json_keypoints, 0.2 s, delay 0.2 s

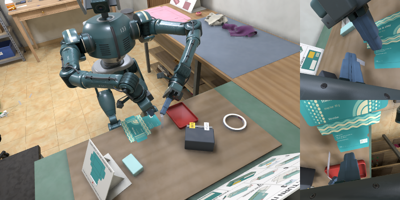R 591 -11 73, -1 34 -94, -100 -2 0, 0. L 631 29 96, 51 -76 -41, -63 0 -78, 0. Base. Camera 1166 -223 693, -70 26 -66, 42 90 -9
{"right": {"points": [591.8, -51.6, 186.0, 600.6, -10.9, 73.0, 580.6, -11.3, 73.1]}, "left": {"points": [569.8, 120.3, 144.9, 624.7, 29.4, 88.1, 637.3, 29.5, 103.6]}, "base": [0.0, 0.0, 0.000]}

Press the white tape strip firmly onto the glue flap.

{"right": {"points": [591.8, -51.5, 185.8, 600.9, -10.7, 72.9, 580.5, -11.1, 72.9]}, "left": {"points": [554.3, 119.9, 125.6, 616.8, 28.7, 77.9, 626.9, 28.7, 95.6]}, "base": [0.1, 0.0, 0.000]}
